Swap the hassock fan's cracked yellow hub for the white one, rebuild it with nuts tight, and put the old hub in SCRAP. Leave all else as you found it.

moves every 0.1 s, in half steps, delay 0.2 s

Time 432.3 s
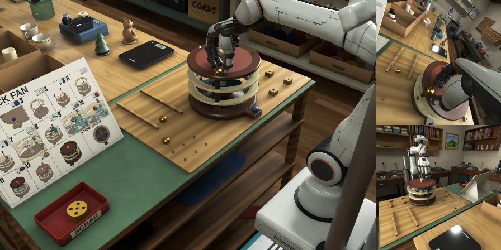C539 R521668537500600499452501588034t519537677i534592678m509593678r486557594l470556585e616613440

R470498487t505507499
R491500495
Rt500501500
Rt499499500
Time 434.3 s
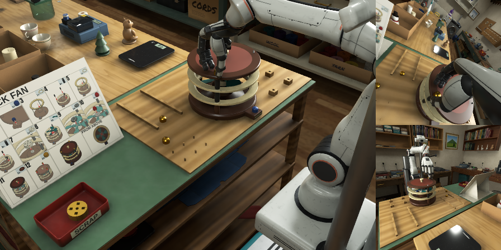C539 R514668532500600500452500588034t521538677i533594678m509593678r486557594l470556585e617613442

R545500509t499499500
R551502525
R546500528m499491497
R518500539i499494498
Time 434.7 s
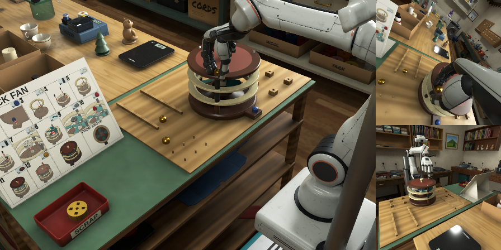C539 R522668530499600500452499587037t522540677i534597679m509599680r486557594l470556585e621615436

R487500546i499491498m500499500
R464500525i500496499m500501501
R457500492i500499500
R455498475i500501500m500501500
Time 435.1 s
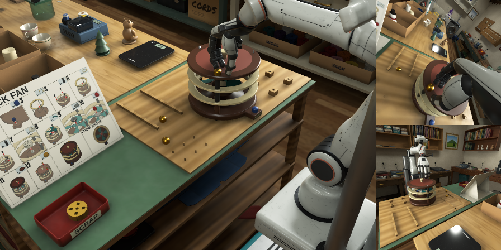C539 R523668538500600499452500588032t521539677i533593678m509592678r486557594l470556585e616613439

R456498471t505504499i500502500
R484498462t506507499
R519500456t502503500
R540498478
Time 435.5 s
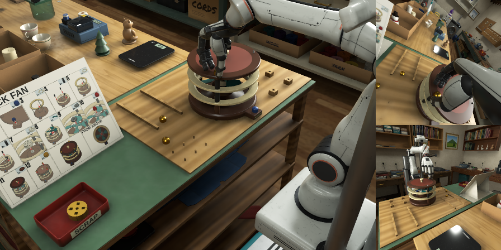C539 R514668532501600500452500588034t521538677i534593678m509594678r486557594l470556585e617613442

R545500509t499499500
R550502523m499493498
R544500527m500491497
R519500541i499494499m500494498
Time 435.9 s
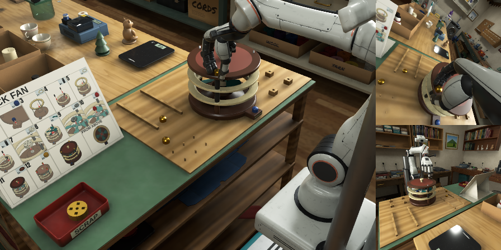C539 R522668530499600500452499587037t522540677i534597678m509599680r486557594l470556585e621615436

R489500547i498491499m500499500
R464500523i499496500m500502501
R457500492i500499500
R455498476i500501500
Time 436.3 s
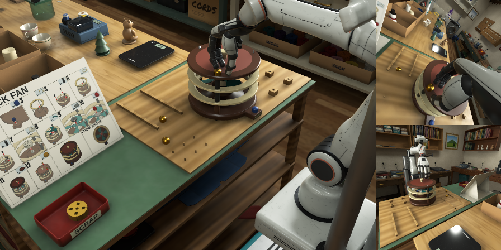C539 R523668538500600499452500588032t521539676i533593678m509592677r486557594l470556585e616613439

R456498471t505504500
R484500462t505507500i500501500
R517500455
R540498478t500501500
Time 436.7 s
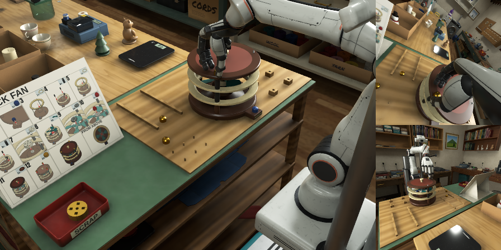C539 R514668532500600500452500588034t521538677i533593678m509594678r486557594l470556585e617613442

R546500507t499499500
R549502525m499493498
R544500527m499490497
R519500541
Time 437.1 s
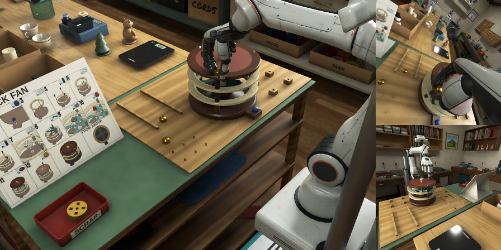C539 R522668530499600500452499587037t522540677i534596678m509600680r486557594l470556585e621615436

R489500547i499492499m500499500
R466500523m500502501
R457500492i500499500
R455498476i500501500
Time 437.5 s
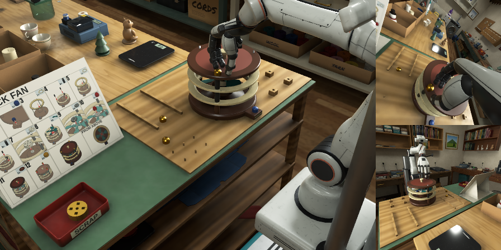C539 R523668538500600499452500588032t521539677i534593678m509592677r486557594l470556585e616613439

R456498471t505504499
R484500462t506507499
R517500455t502504499
R540498478t500501500
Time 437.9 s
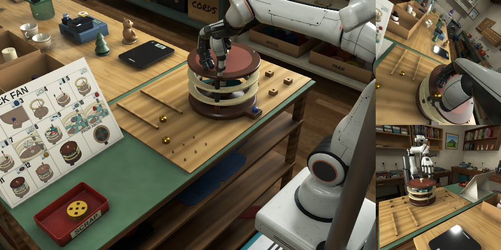C539 R514668532500600500452500588034t521538677i534593678m509594678r486557594l470556585e617613442

R545498509t499499500
R551502525m499493498
R545502524m499491497
R508500517m500494498
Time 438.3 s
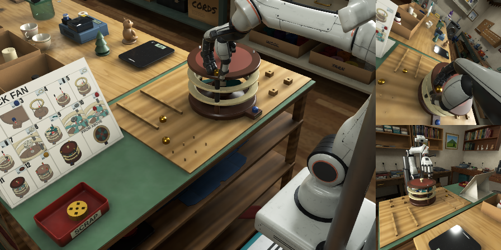C539 R522668530499600500452499587036t522540676i534595678m509599680r486557594l470556585e621615436

R469500506i498491498m500499500
R468500501i498492498m500501500
Ri499497499
Ri500501500m500501500
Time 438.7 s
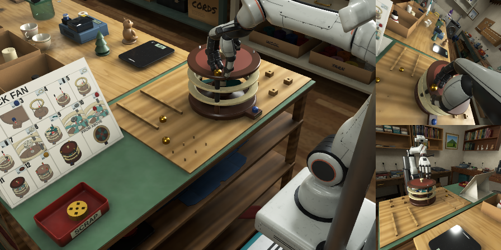C539 R521668532500600500452500588032t522539676i534593678m509592678r486557594l470556585e619614438

hold
hold
R500500500
R501502498t500502500i500499500m500498500
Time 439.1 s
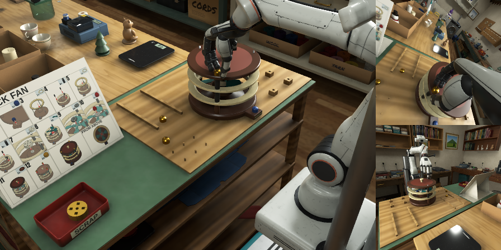C539 R520668533500600500452500588033t522539676i533593677m509593678r486557594l470556585e619614438

Rt500508500i500493500m500492500
Rt500511500i500490500m500489500
R500500500t500503500i500497500m500501500
Rt500504498m500499498r500501499l501500499
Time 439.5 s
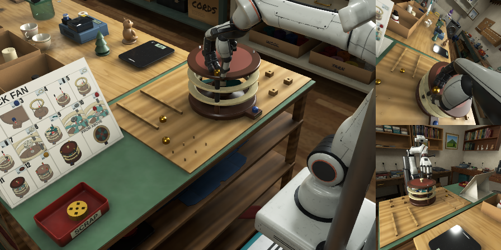C539 R520668532500600500452500588021t522546677i534588678m509588678r486557594l470556585e619614438

Rt501512495i499497498m500495496r500501496l501500496
Rt502520493i499492497m500490496r500500496
Rt501513496i499494498m500493498r500500496l501501496
Rt501513496i499494498m500492497r500500496l501501496
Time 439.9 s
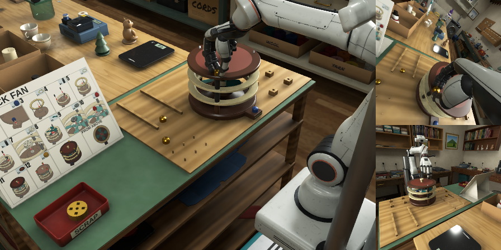C539 R520669532500600500452500588017t522549675i533587677m509587677r486557590l470556582e619614438

Rt502515496i499493498m499491497r500501496
Rt502516495r500501496l500501497
Rt502517495m499490497r500501496l500501497
Rt502519494i498492498m500489496r500501496l500501497
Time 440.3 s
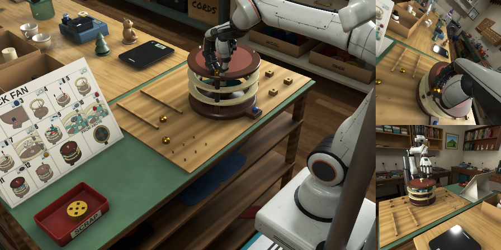C539 R520668532500600500452500588015t522550675i534586677m508587677r486557586l470557577e619614438

Rr500501496l500501497
Rt502522492i498490497m500488495l500501497
Rr499502498
Rr499502498
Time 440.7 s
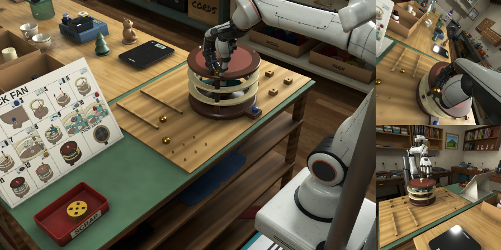C539 R520668532500600500452500588015t522550675i533586677m509586677r486558581l469559574e619614438

R502500501500502500500l500501499
R500500500500518500500
R500498500500534500500
R499498502500542500500
R499500502500544500500
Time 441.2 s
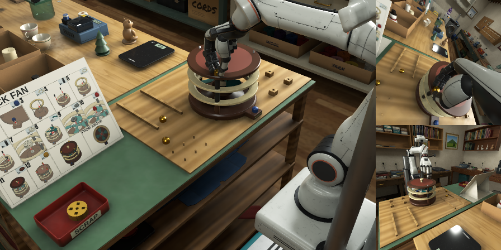C539 R520668532500600500460500592015t522550675i533586677m509587677r485560580l468560572e619614440

R500500500500544500500
R500498500500540500500
R499498502499524498500
hold
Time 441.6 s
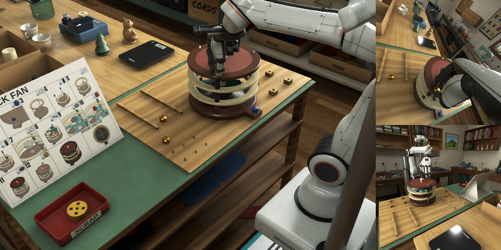C539 R520668532499600500492500600015t522550675i533586677m509586677r485560579l468560572e616612445

hold
R502500501500526500500
R500500500500554500500
R499500502500564500500t501521493m500487495r500501500
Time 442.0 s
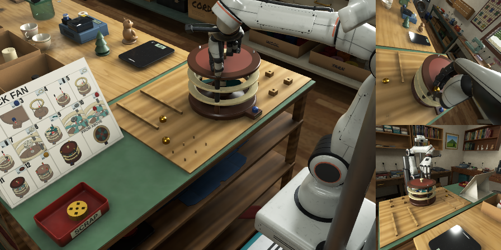C539 R520668532500600500501500600015t522550675i534586677m509586677r485560579l468560572e613611447

R499500502498562499500
R499500502498564499500
R500500500499562498500
R500500500497562497500
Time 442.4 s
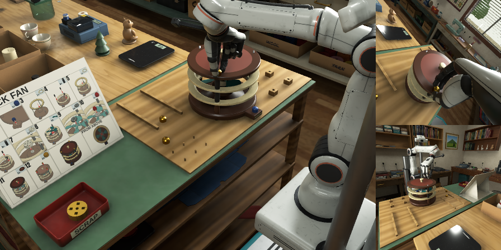C539 R520668532498600501547500588015t521550675i534585677m509587678r486561580l468560572e600610455

R502500501496560499500
R502500501498538499500
hold
Rt505522492i498492497m499485493
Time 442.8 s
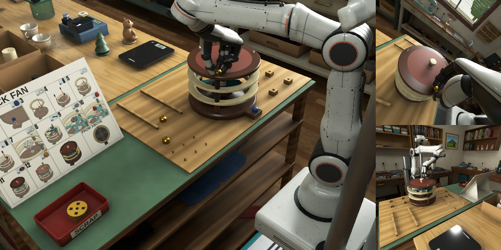C539 R519668533499600501580501560015t519550675i534585677m509587678r486561580l468560572e588611461

hold
Rt504516495i499494498m499489495
Rt501506499i499498500m500496499
Rt500499500i500501500m500501500
R505498497t500499500i500501500m500501500
R505498497498494499500t500498500i500502500m500502500
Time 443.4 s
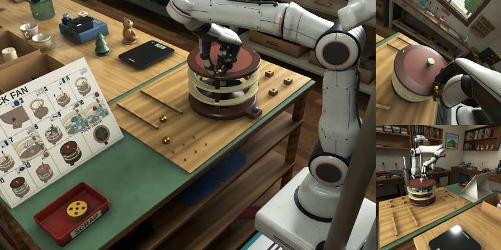C539 R519668533499600500581500558017t519549676i534586677m509588678r486561580l468560572e588611462

R504498499501460498500t500498500i500502500m500502500
R504498501501426498500t500494500i499505500m500505500r500499502l500499502
R504498499500408500500t501493500i500506500r500498506l501496504
R502498499501400502500t502494501i500504501r500498505l502495506
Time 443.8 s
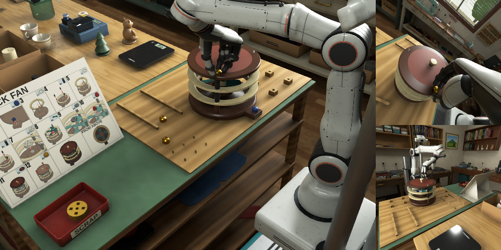C539 R520668533501600499561500579024t519545676i534589677m509591678r486561580l468560572e595610457

R502496499501402504500r500498509l501499505
R502496499503408505500l501500504
R502498499503422503500r500499506l501500502
R502496499503456503500l500500502
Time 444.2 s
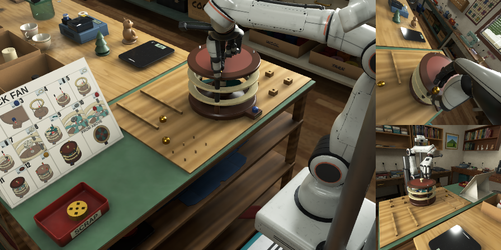C539 R520668533502600498493502600033t521539677i534593678m509594678r486557589l469556579e614612446

R502496501503486505500r500500503l500500502
Rl500500502
Rl501500502
R500500500l501500502
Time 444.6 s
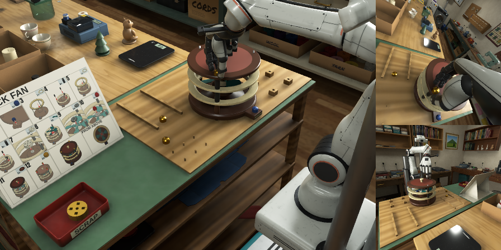C539 R520668533500600500473500596033t521539677i534593678m509594678r486557593l469556582e618613442

R501500498l501500502
R502502499
Rl500500501
hold
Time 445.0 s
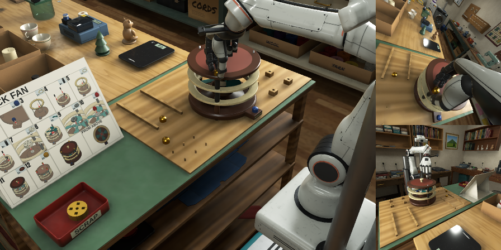C539 R520668532500600500473500596033t521539677i534593678m509594678r486557594l470556584e618613442

Rt501501500i500498500m500499500
Rt501507500i500493500m500493500
Rt500511500i500494500m500488500
Rt500510500i500494500m500494500
Rt500504500i500494500
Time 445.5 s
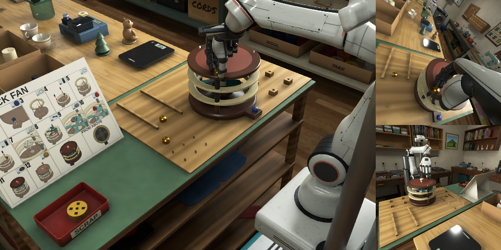C539 R520668532500600500473500596022t522545677i534588678m509588679r486557594l470556584e618613442

Rt500505498i499496499m499495498
Rt501514495i498493497m499490496r500500496l501500497
Rt502519493i498492496m499488495l501501496
Rt502518494r500500496
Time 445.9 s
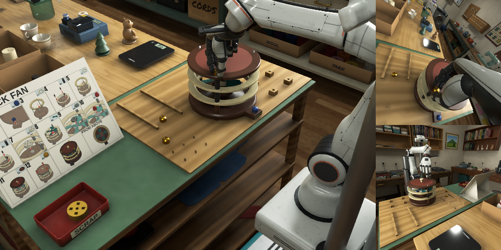C539 R520668532500600500473500596016t521548676i534585678m509586679r486557593l470556584e618613442

Ri499491498m500489496r500500496l501501496
Rr500500496
Rr500501496l500501497
Ri498492497r500501496l500501497
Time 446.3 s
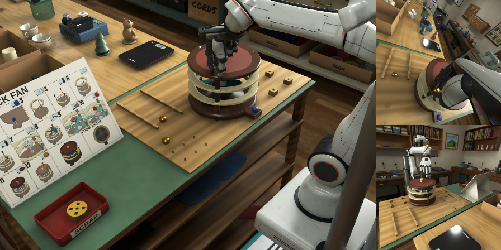C539 R520669532500600500473500596015t522549676i534584678m509585678r486557587l470557578e618613442

hold
Rr500501496l500501497
hold
Rt501518494r499501497l500501497
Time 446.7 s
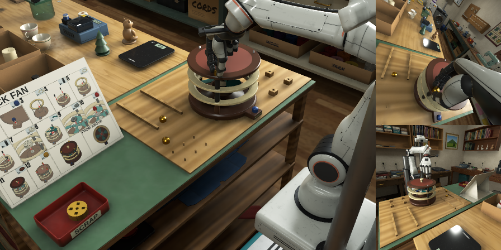C539 R520669533500600500473500596015t522549676i534584678m509585678r486558583l470558575e618613442

hold
R501498498500510500500r499502498
R501498498500528500500
R500498500500540500500t502519494i498491497r500502499
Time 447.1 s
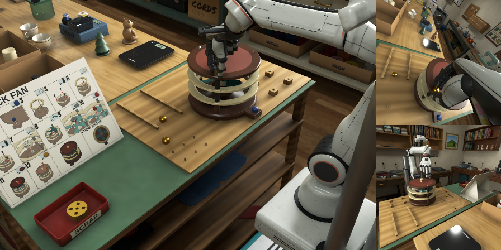C539 R520669532500600500476500597015t521549676i534584678m509586678r486559580l469559572e618613442

R500498500500542500500t503521493i498489496m499487494
R500498500498542499500t504519494i498491497m499488495
R500498500498542499500t505517495i498492497
R500498500498532499500
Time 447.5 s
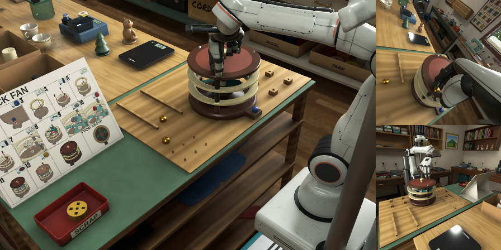C539 R520669532499600501507500600014t518550676i534583678m508586679r486561580l469559572e613611448

Rt506517495
Rt507519494
Rt507522493i498491497m500486494
R502498499500502500500t508525491i497489496m500485493
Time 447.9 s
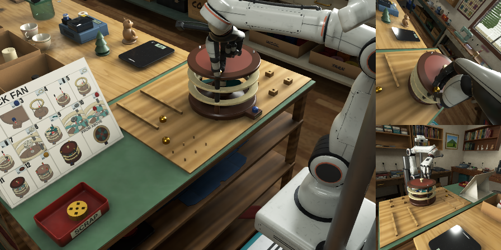C539 R520669532500600500521500598014t518549676i534583677m508586679r486561580l469559572e609611450

R502498501
hold
R502498501500510500500
R502498501500526500500
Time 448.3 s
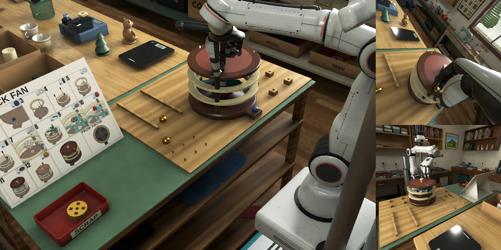C539 R520669532500600500522500598014t519550676i534583677m509586678r486561580l469559572e609611450

R499498502500536500500
R499498502498538499500
R502498501498528499500
hold
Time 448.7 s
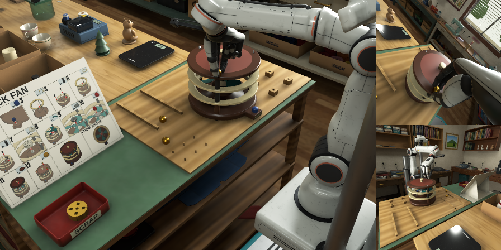C539 R519669533500600500544500590014t518550676i534583677m509586678r486561580l469559572e602610454

R502498501500504500500t509525491m499484493
hold
hold
R502498501500510500500
